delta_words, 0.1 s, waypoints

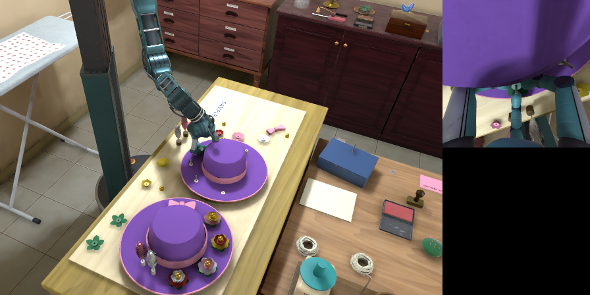R -27 963 1029, 0 100 0, -100 0 -9, 19, tips 0 -18 135, 16 9 136, -15 9 136. Base. Camera 1001, 4 68 74, 100 -5 0

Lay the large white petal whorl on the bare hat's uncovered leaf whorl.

R up 6 open 1t500499501i500500500m500500500
